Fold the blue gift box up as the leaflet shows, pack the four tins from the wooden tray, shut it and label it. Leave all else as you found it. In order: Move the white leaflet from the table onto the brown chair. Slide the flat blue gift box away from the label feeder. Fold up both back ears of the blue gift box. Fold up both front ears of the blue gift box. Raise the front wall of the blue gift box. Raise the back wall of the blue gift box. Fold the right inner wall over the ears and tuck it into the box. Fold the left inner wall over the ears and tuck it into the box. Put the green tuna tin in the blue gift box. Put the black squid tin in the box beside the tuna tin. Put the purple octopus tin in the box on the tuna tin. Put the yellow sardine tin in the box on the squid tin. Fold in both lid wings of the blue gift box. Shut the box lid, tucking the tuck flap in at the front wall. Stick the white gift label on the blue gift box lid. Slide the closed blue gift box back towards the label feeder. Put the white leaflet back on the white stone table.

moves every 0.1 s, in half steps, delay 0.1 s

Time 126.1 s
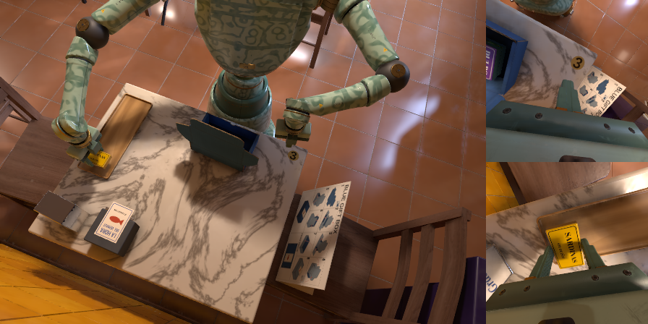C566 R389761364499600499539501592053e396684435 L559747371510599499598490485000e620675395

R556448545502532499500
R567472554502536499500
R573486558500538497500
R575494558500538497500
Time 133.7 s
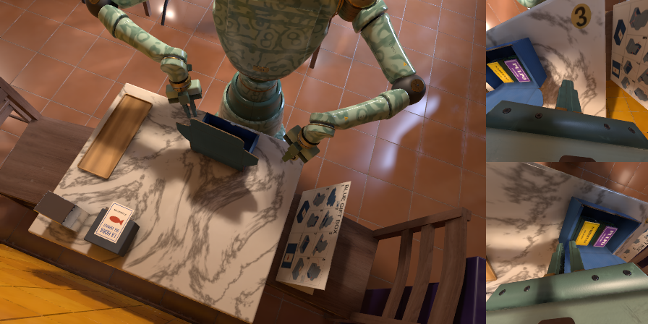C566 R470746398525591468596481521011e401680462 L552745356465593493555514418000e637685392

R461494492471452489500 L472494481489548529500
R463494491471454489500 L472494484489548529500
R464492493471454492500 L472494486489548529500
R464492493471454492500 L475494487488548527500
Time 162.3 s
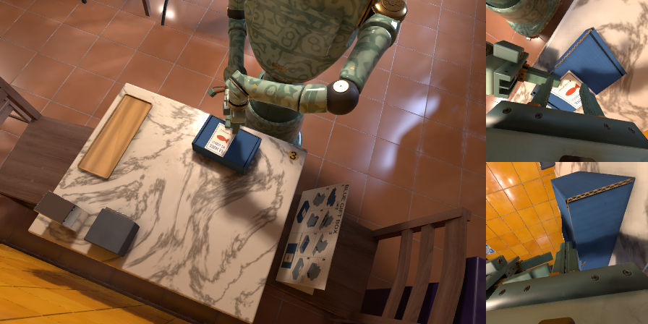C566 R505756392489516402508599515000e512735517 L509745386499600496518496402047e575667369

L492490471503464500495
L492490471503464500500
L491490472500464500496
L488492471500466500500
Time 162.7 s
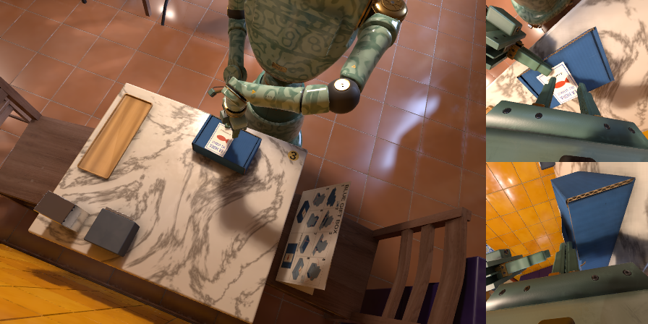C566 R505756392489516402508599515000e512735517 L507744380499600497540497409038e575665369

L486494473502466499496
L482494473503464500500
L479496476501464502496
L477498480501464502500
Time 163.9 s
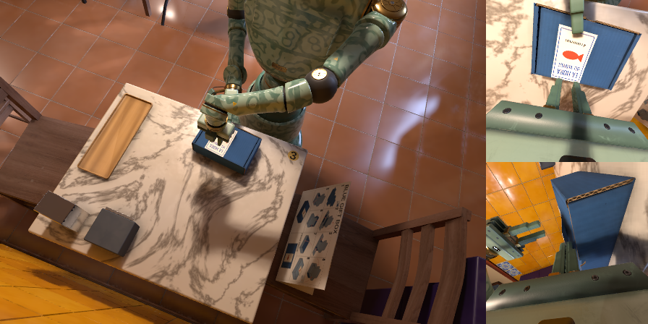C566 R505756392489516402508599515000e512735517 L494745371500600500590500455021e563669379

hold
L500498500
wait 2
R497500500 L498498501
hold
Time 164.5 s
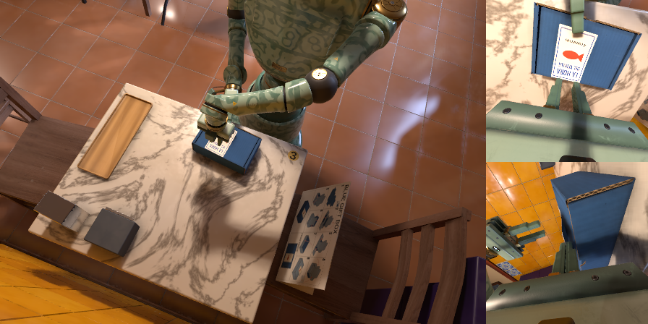C566 R505756392489516402508599515000e512735517 L494744371500600500589500455021e563668379

hold
hold
hold
R507498509 L501522502
R512498516502498499500 L501546502
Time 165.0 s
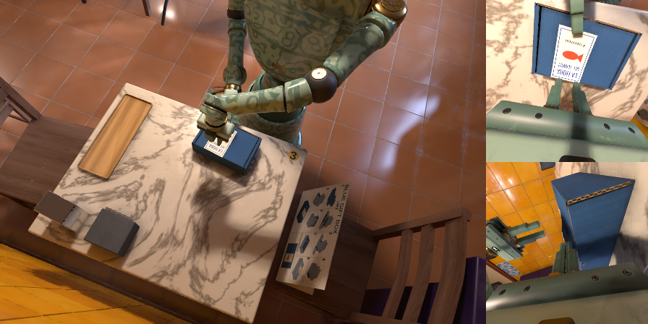C566 R504756392489516402507599515000e512735518 L493745371500600500589500455021e562670379

R511498511 L504556502
L502552503
R501500502 L501544502
L500536500
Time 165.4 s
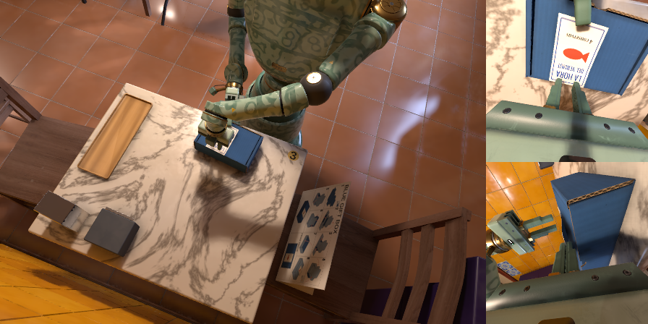C566 R506756394490517402508598516000e512734519 L494757371500600500589500455021e561677382

L500524500
L501518502
hold
hold
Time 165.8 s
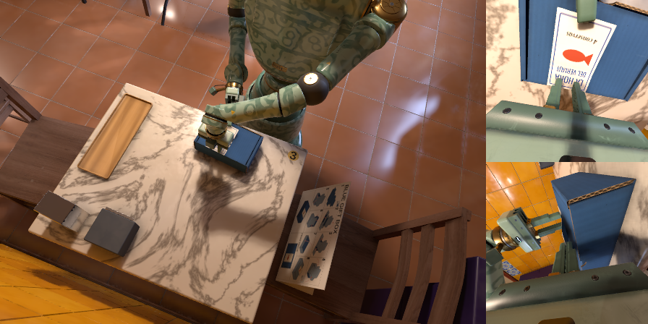C566 R506756394490516402508598516000e512734519 L494758371500600499589499455021e561678383

hold
L501518502503498500500
hold
R501500502500498500510
hold
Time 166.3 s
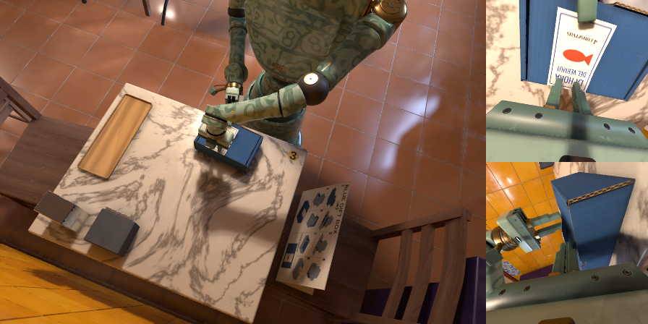C566 R506756394490516402508599515010e512734519 L494758371500600499589500455021e561678383

hold
R501502502500500500500
R505502506
R514502527
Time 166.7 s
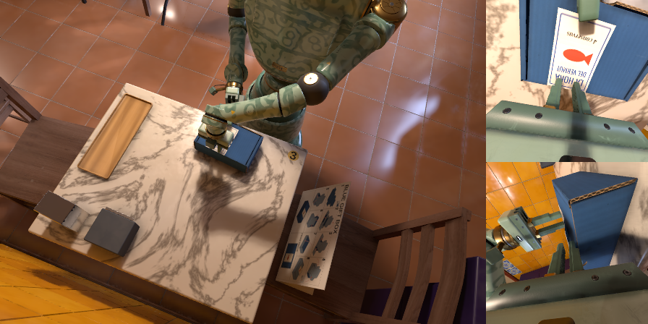C566 R506755395490516402507599515009e513734519 L494758371500600499590500455021e561678383

R524504547502500499500
R519510541508500497497
R507520522515502493490
R501534512518502491500
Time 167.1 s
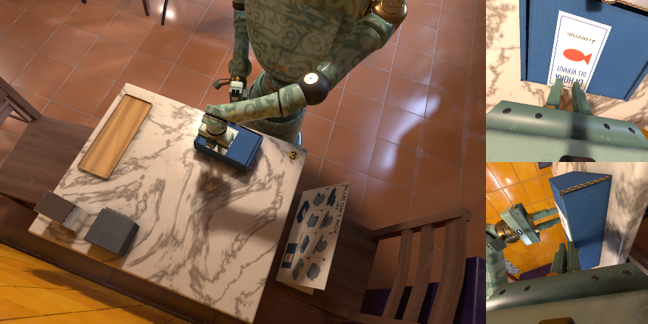C566 R510757403490521403510597520000e515731526 L494758371500600499590500455021e561678383

R497536500517500492500
R494526489 L506518511
R489512483503500498500 L510518520
R491508485 L515518529
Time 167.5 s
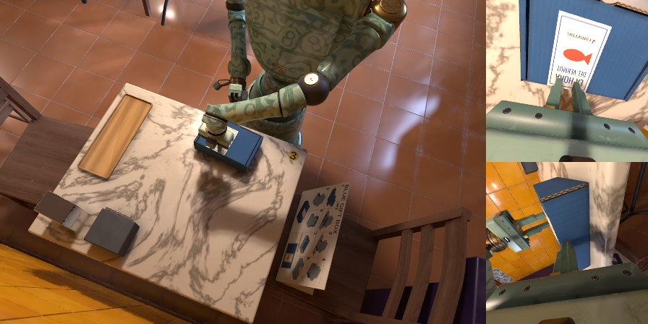C566 R509762402491528404514595527000e510732525 L494759372500600498590499455021e562678382

R492508486 L517518535e510496490
R493508488503500500500 L516518533
L518518537
L519518538
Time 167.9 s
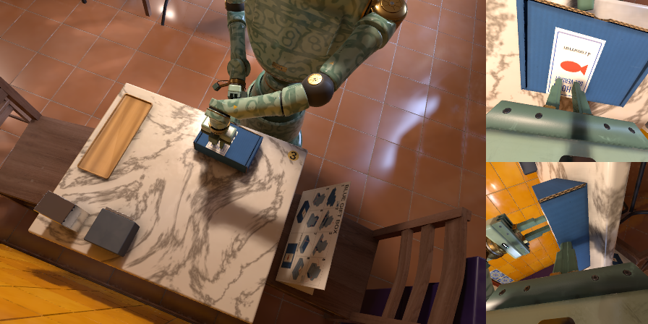C566 R509762402491528405514595527000e509732524 L497759377499600497589500455020e563675379

L518518537
L518518537
L519518538
L519518538
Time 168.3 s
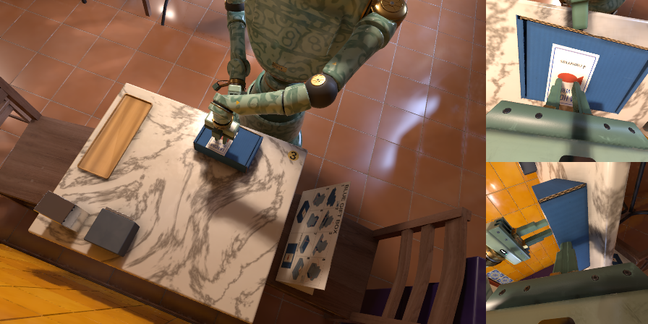C566 R509762402491529405514595527000e509732524 L499759381499600497589500455020e565674377

L519518538
L518516537
L517516535
L519516534
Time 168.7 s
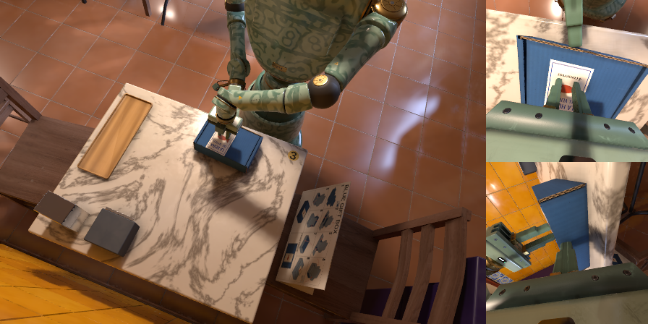C566 R509762402491529405514595527000e509732524 L501759386499600497589500455021e566672376

L520516535
L520516535
L520516535
R497502490 L514516527
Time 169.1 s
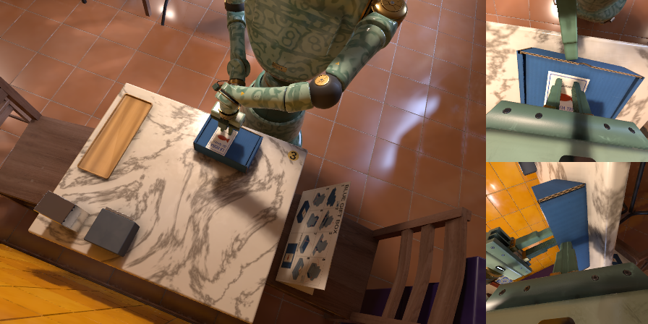C566 R509763402491529405514595528000e509732524 L503760390499600497589500455021e567671376

L510516520508498497500
hold
hold
hold
R475492520 L498490497
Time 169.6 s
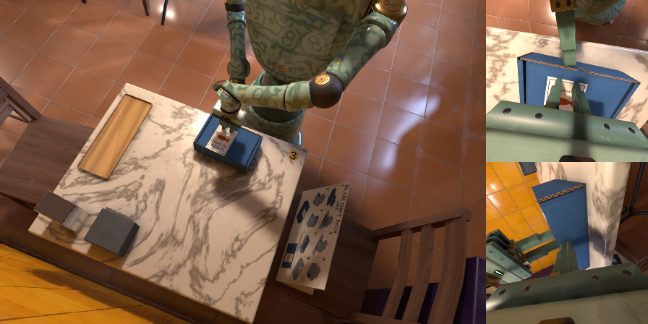C566 R509763402491529405514595528000e509732524 L504760392499600498589500455021e567671376

R450482546 L488470479
R433476564503500498500 L471468446503498500500
R429474568508502497500 L464486427
R421478561514504495500 L462498418500496500500
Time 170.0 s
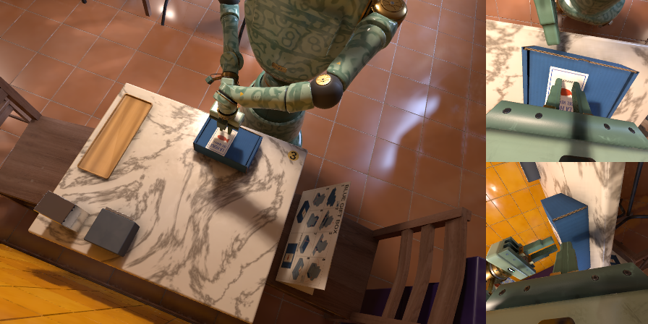C566 R496758414491532406515594531000e496725536 L499755382500600500590500456021e566672376

R413482555519504492500 L463504423
R409482553524506492500 L473516445
R411482551524506492500 L485528471
R412482550524506492500 L493526488
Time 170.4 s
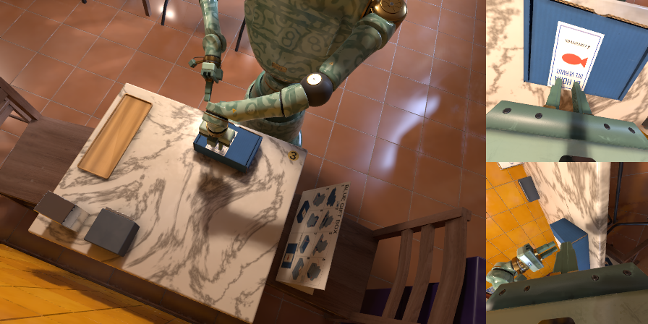C566 R478755425490547413522587545000e472710542 L494758370501600500590500457021e561678383

R410480550525506490500 L499520496
R407482550525506490500 L500518500
R406484548527508492500
R410484547525508493500e441384493 L500518500
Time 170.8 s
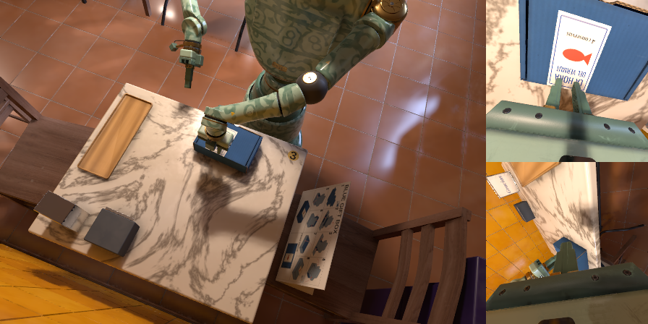C566 R461751435491561422528577557000e451685542 L493758370500600499590499457021e560679384

R413484545524506492500e472410504
R421484541522506493500e506458518
R428484538518506494500e525490529
R431486538518504494500e528508526
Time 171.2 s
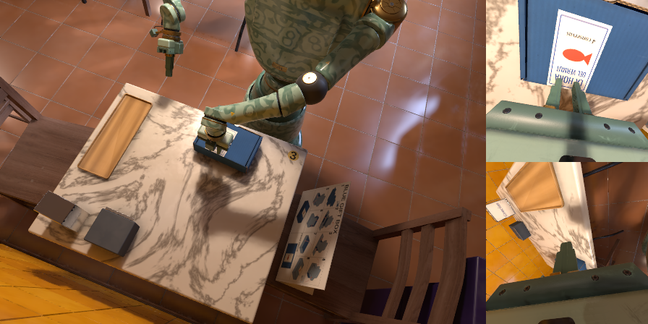C566 R444748444492574434535565568000e450673545 L493758369500600499590499457021e560679384

R423486542521506491500e519506518
R416482548524506492500e512508509
R412482550525506490500e506516501
R414480549523506490500e501522494
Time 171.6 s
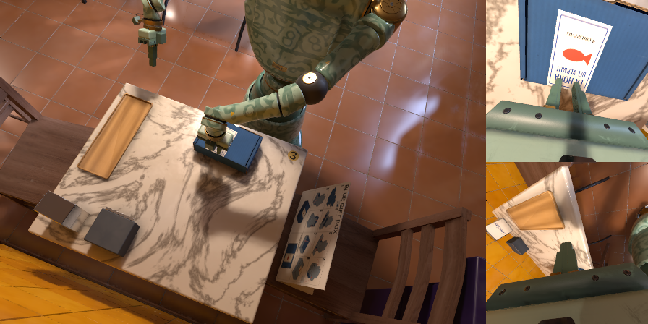C566 R428744453494584446540551576000e453675547 L493758369500600499590499457021e560679383

R425482540515504493500e504530495
R439486532508502497500e504528495
R463494518e505522496
hold
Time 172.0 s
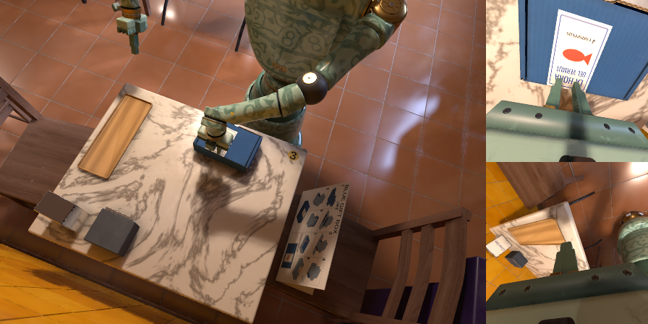C566 R414741461497589454544542579000e454681547 L493758369500600499590499457021e560679383

hold
hold
hold
hold
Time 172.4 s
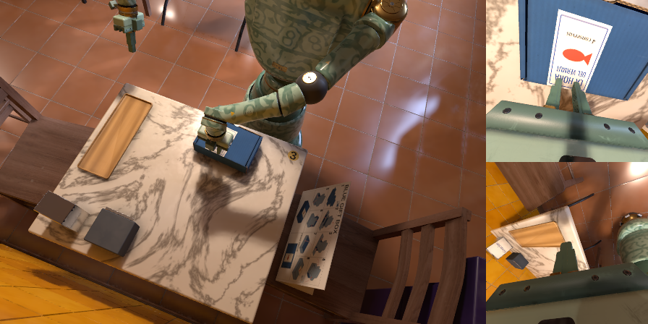C566 R413741462496589454544542579000e454681546 L493758369500600499590499457021e560679384

R498502497
R496504495
hold
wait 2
L501506502
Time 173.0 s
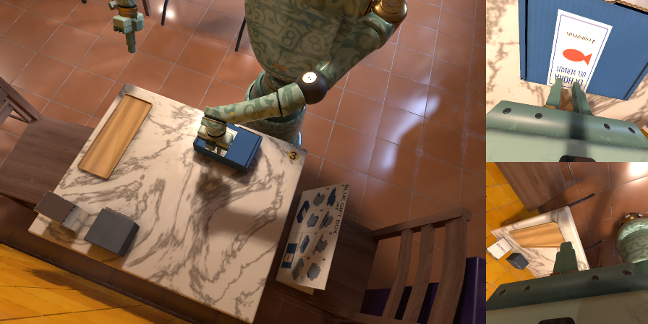C566 R413741461496589454544542579000e454681546 L493758369500600499590499457021e560679384

L504490505
L513464520e521460468
L528440542500500500506e531434455
L548444559497500502500
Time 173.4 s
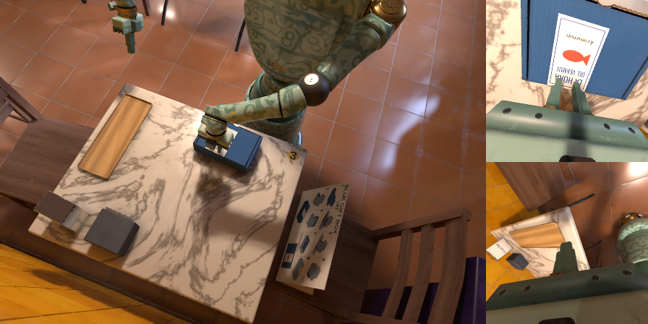C566 R412741461496589455544542579000e454681546 L495754372500600499590500457021e564671378

L563462568495500504528
L572482570494500502500
L578496571494500502524
L578502571494502502500
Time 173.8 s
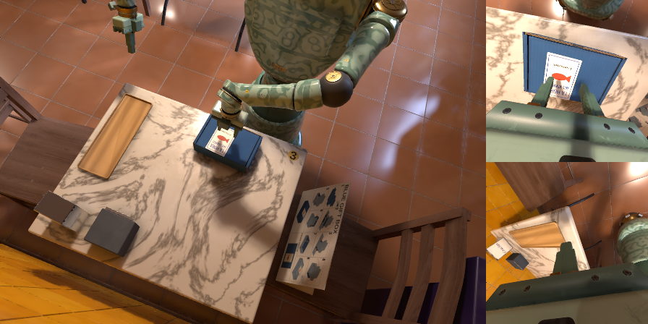C566 R412741461496589455544542579000e454681546 L507747386497600495590500457065e573660370

L580502570494502502523
L580502570491500502500
L577502567491500502500
L567502560
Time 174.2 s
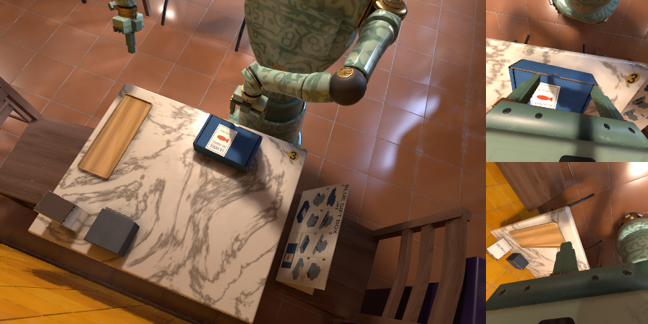C566 R412741461496589455544542579000e454681546 L525748402494599488590500456098e575654370

L552502548498500501500
L531502527
L513500510499500498503
hold
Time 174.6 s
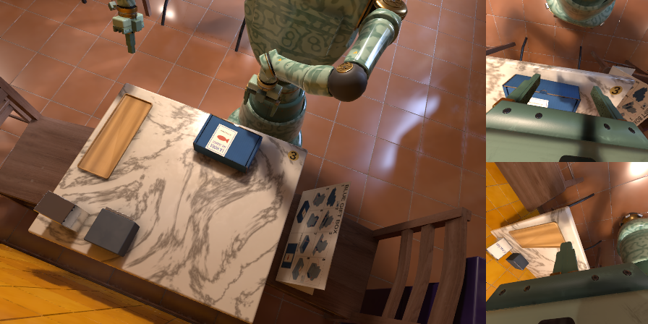C566 R412741461496589455544542579000e454681546 L532748409494599487590500456101e574653370

hold
hold
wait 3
L501502502
hold
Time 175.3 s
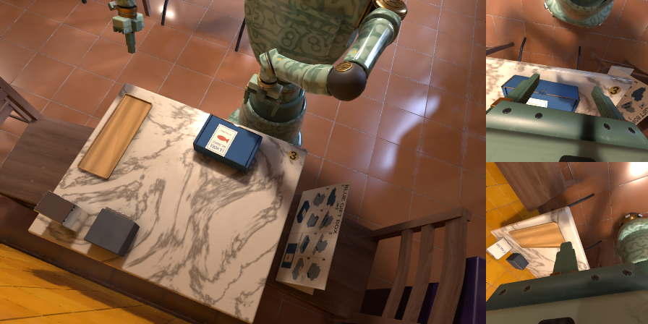C566 R412741461496589455544542579000e454681546 L532749409494599487590500456101e574653370

hold
L500500500
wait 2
B504496501
B511489502
